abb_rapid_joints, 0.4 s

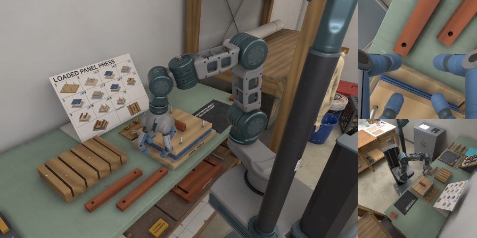R joints 11 -89 3 107 13 67 62, 334 291 110, 10 2 -100, 99 6 10, 65, tips 0 -42 157, 42 0 157, 0 42 157, -42 0 157. Torso joints 545. Base. Camera -270 623 666, 69 -49 -54, -56 -82 2
MoveAbsJ [11.2,-89.0,3.2,107.4,13.2,66.6,62.1], vmax, fine, tool0;
g_MoveTo 64.7;
Set_thumb [0.0,-41.8,157.1];
Set_index [41.7,0.0,157.1];
Set_middle [0.0,41.9,157.3];
Set_ring [-41.9,0.0,157.4];
Set_torso [545.2];
Set_base [0.0,0.0,0.0];

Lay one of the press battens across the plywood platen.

MoveAbsJ [2.1,-84.1,15.6,99.1,0.3,65.4,107.5], vmax, fine, tool0;
g_MoveTo 64.8;
Set_thumb [0.0,-41.9,157.1];
Set_index [41.8,0.0,157.0];
Set_middle [0.0,42.1,157.2];
Set_ring [-41.5,0.0,157.3];
Set_base [0.1,0.0,0.0];
